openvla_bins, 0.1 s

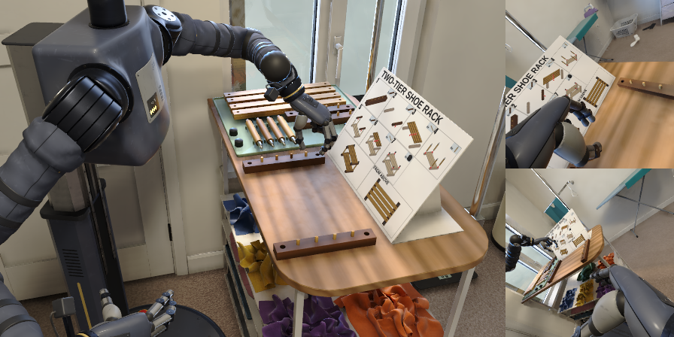R -211 233 928, -8 -32 94, 99 9 11, 96, tips 15 -12 123, 21 106 124, 4 106 125, -13 107 122, -28 104 102. L 150 -54 1273, 1 84 54, -95 -16 25, 36, tips 15 -22 124, 24 -72 125, 6 -73 125, -10 -40 66, -21 -39 60. Base. Camera 806, -1 -84 -55

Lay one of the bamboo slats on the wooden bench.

128 128 128 128 128 128 255 128 128 128 128 128 128 128 128 128 128 128 128 128 128 128 127 116 142 128 114 118 95 128 128 128 128 128 128 128 128 128 128 128 128 128 128 128 128 128 128
